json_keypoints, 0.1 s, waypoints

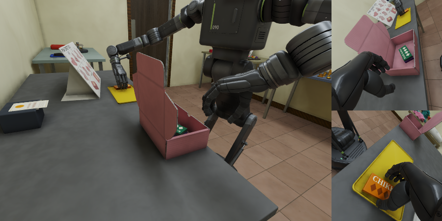R 362 -490 804, 0 0 -100, 6 100 0, 65, tips 15 7 124, 21 86 125, 4 86 125, -13 87 122, -27 89 109. L 441 300 953, 5 -17 -98, -29 94 -17, 39, tips 15 -20 125, 21 -74 126, 4 -74 125, -13 -74 122, -27 -77 110. Base. Camera 810 512 1143, -58 -70 -43, -78 62 5
{"right": {"points": [362.3, -490.6, 923.5, 359.2, -532.7, 803.5, 364.5, -448.1, 803.6], "thumb": [15.3, 6.5, 124.1], "index": [20.9, 86.2, 125.4], "middle": [4.0, 86.2, 125.1], "ring": [-12.7, 86.7, 121.7], "little": [-27.3, 89.3, 109.1]}, "left": {"points": [434.9, 319.6, 1070.8, 432.7, 327.7, 947.4, 449.8, 271.6, 957.8], "thumb": [15.0, -19.8, 124.5], "index": [21.1, -74.2, 125.6], "middle": [3.8, -74.4, 125.4], "ring": [-12.9, -74.4, 121.6], "little": [-27.3, -77.0, 109.6]}, "base": [0.0, 0.0, 0.000]}

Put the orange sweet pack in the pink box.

{"right": {"points": [362.1, -489.5, 921.8, 359.1, -531.7, 801.9, 364.4, -447.5, 801.8], "thumb": [14.4, 6.3, 124.2], "index": [20.9, 86.4, 125.4], "middle": [4.0, 86.4, 125.2], "ring": [-12.7, 86.9, 121.7]}, "left": {"points": [434.6, 319.5, 1070.9, 432.6, 327.2, 947.6, 449.5, 271.8, 957.9], "thumb": [15.3, -19.8, 124.6], "index": [21.1, -74.0, 125.6], "ring": [-12.9, -74.2, 121.5], "little": [-27.6, -76.4, 109.4]}, "base": [-0.2, 0.7, 0.000]}
